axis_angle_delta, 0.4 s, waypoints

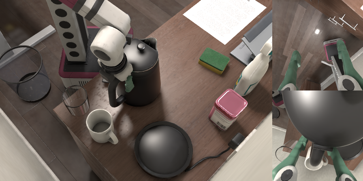R 205 -612 148, 10 13 -99, 79 -62 0, 48. L 562 212 175, 0 0 -100, 0 -100 0, 100. Camera 262 -1060 905, -1 48 -88, 100 2 0

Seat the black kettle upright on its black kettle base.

right position: 0.0 0.0 0.0; rotation: -0.34 -0.93 0.13 0.1; gripper: 0.1
left position: 0.0 0.0 0.0
